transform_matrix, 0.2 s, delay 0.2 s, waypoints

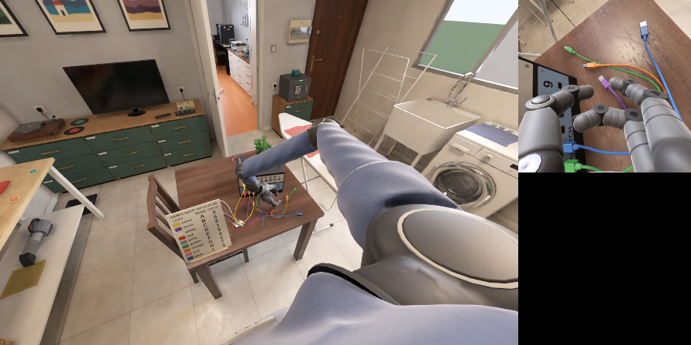R 679 -533 815, -6 -61 -79, -74 56 -38, 3, tips 0 -29 169, 15 17 178, -15 -25 119. Base. Camera 128 -53 1737, 61 -39 -69, -54 -84 0
matrix: -0.673 -0.738 -0.056 0.679 -0.565 0.561 -0.606 -0.533 0.478 -0.376 -0.794 0.815; gripper: 0.003; thumb: 0.000 -0.029 0.169; index: 0.015 0.017 0.178; middle: -0.015 -0.025 0.119
base: 0.000 0.000 0.000

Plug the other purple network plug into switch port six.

matrix: -0.538 -0.832 -0.133 0.679 -0.559 0.470 -0.683 -0.536 0.631 -0.293 -0.718 0.809; gripper: 0.002
